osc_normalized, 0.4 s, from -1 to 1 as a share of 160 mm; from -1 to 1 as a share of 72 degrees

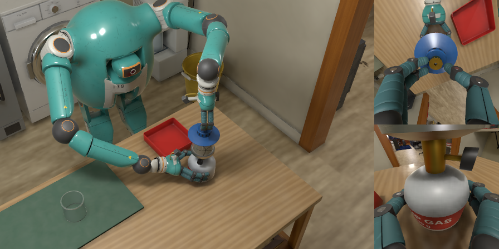R 587 67 45, 31 91 -27, 95 -32 1, 101, tips 0 -59 146, 12 58 147, -12 59 147. L 587 73 279, 0 0 -100, -90 44 0, 29, tips 0 23 144, 12 -23 146, -12 -23 146. Base. Camera 1521 -653 1469, -57 40 -71, 55 84 3

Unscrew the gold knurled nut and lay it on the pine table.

[0.000, 0.000, 0.000, 0.000, 0.000, 0.000, -0.36, 0.000, 0.000, 0.000, 0.000, 0.000, 0.000, 0.000, 0.000, 0.000, -0.005, -0.003, -0.072, 0.000, 0.000, 0.000, 0.46, 0.000, 0.068, 0.022, 0.000, -0.049, 0.017, 0.000, -0.049, 0.017, 0.000, 0.000, 0.000]
